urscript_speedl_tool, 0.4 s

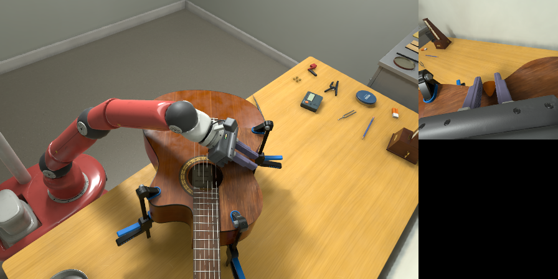R 168 602 451, 86 49 -17, -19 0 -98, 25. Camera 853, 7 76 65, 100 -9 0

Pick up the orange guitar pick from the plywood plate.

speedl(in_tool([-0.032, 0.042, -0.075, 0.21, -0.02, -0.12]), a=5)
rq_move(201)
